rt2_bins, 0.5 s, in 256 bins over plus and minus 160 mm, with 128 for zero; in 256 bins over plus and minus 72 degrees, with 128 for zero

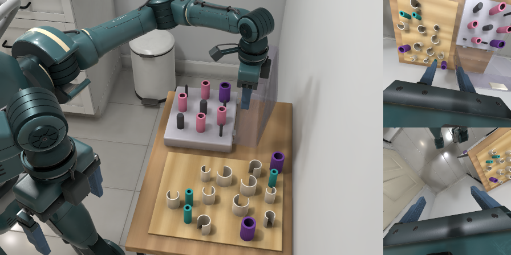R 404 -103 443, 0 0 -100, 0 100 0, 110. L 441 455 274, -1 0 -100, -32 95 0, 48. Base. Camera 765 -342 1040, -36 59 -72, 86 52 0

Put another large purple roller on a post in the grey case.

0 128 128 128 128 128 128 0 189 149 85 128 128 127 144 128 128 128
